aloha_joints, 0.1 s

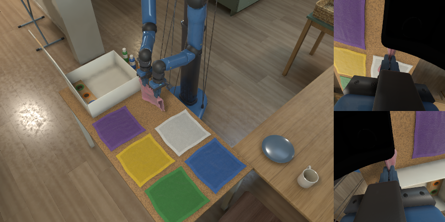R joints -50 16 90 -5 -102 -42, 395 134 171, 11 1 -99, 99 1 11, 7. L joints 8 -9 120 1 -105 -97, 394 256 170, 12 0 -99, -99 -1 -12, 7. Torso joints 789. Base. Camera 967 1124 1408, -35 -48 -81, -78 62 -2
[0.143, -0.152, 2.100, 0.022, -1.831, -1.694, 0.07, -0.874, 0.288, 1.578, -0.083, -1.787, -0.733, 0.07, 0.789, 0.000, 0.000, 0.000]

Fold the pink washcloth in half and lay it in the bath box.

[0.122, -0.131, 2.167, 0.018, -1.848, -1.674, 0.05, -0.871, 0.294, 1.648, -0.148, -1.819, -0.761, 0.05, 0.789, 0.000, 0.000, 0.000]
